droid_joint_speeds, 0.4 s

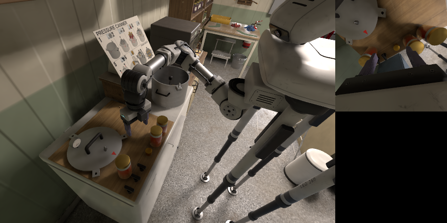R joints 23 111 -80 109 -67 92 109, 602 257 1031, 0 0 -100, -35 -94 0, 78. Torso joints 612. Base. Camera 380 608 1528, 20 -69 -69, -93 -36 9

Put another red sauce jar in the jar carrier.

[-0.69, -0.05, -0.26, -0.49, -0.13, -0.04, 0.10, 0.30, 0.001, 0.000, 0.000, 0.000]
